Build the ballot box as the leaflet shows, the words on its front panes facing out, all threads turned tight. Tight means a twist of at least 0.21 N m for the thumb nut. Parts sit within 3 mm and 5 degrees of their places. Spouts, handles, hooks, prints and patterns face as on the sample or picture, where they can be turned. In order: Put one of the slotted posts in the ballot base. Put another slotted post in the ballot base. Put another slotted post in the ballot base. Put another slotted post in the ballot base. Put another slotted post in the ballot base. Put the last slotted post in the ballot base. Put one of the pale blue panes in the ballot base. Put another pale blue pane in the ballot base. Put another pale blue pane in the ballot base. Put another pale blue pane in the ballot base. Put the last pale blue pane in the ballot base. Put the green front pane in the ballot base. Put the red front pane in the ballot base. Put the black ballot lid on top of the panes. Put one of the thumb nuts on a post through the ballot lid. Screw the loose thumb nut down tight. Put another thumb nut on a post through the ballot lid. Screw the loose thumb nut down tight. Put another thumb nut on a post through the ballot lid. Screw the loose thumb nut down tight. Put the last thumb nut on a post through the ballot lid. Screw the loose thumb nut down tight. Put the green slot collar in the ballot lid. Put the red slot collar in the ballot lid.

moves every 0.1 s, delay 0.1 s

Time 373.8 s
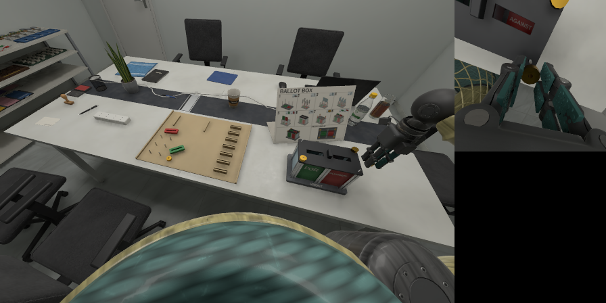C551 R634621338500600501599500483025e680590230 E485551

hold
R499499500
R498499500
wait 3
R500504500
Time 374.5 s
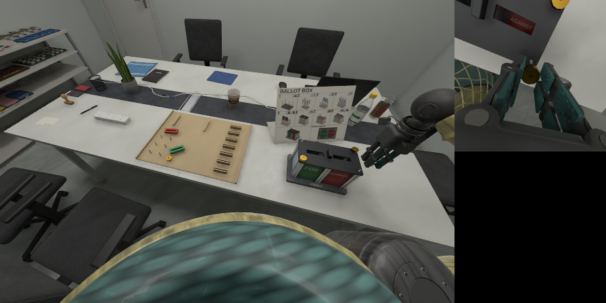C551 R634621338500600501599500483025e680590230 E485551

R500509501
R500514501
R500518500
R499516500
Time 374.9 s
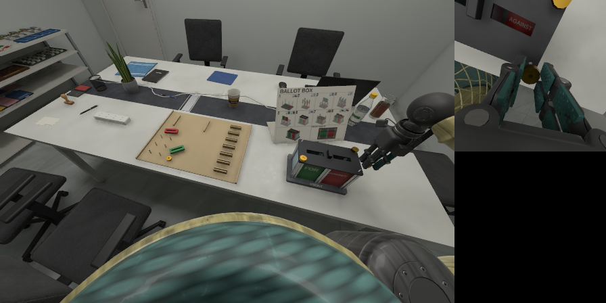C551 R634626338500600500599500483025e680590229 E485551

R499512500
R499509500
R500508499
hold
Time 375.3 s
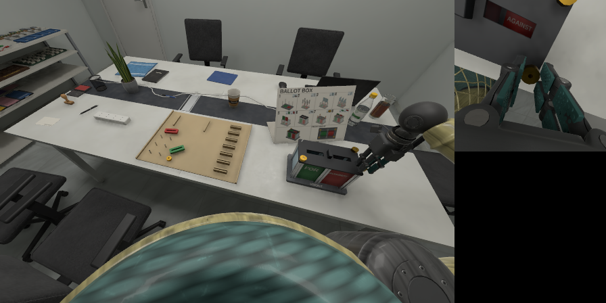C551 R634631338500600500599500483025e680589228 E485551

R499501500
hold
hold
R499501500
